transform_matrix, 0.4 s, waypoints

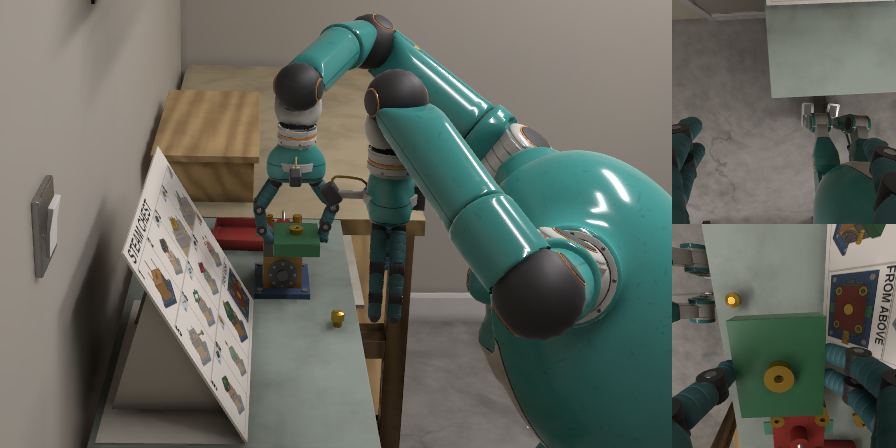R 452 -49 137, 0 0 -100, 99 11 0, 66, tips 0 -45 146, 12 38 147, -12 38 147. L 316 310 220, 0 -1 -100, 0 -100 1, 126, tips 0 75 145, 12 -74 147, -12 -74 147. Camera 350 1574 792, 2 -93 -36, -100 -4 4
right matrix: -0.111 0.994 0.001 0.452 0.994 0.111 -0.004 -0.049 -0.004 0.000 -1.000 0.137; gripper: 0.066; thumb: 0.000 -0.045 0.146; index: 0.012 0.038 0.147; middle: -0.012 0.038 0.147
left matrix: 1.000 0.001 0.002 0.316 0.001 -1.000 -0.006 0.310 0.002 0.006 -1.000 0.220; gripper: 0.126; thumb: 0.000 0.075 0.145; index: 0.012 -0.074 0.147; middle: -0.012 -0.074 0.147

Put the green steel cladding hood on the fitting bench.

right matrix: -0.111 0.994 0.001 0.426 0.994 0.111 -0.003 0.048 -0.004 0.000 -1.000 0.065; gripper: 0.051; thumb: 0.000 -0.032 0.145; index: 0.012 0.026 0.145; middle: -0.012 0.026 0.145
left matrix: 1.000 0.001 0.001 0.316 0.001 -1.000 -0.007 0.309 0.001 0.007 -1.000 0.220
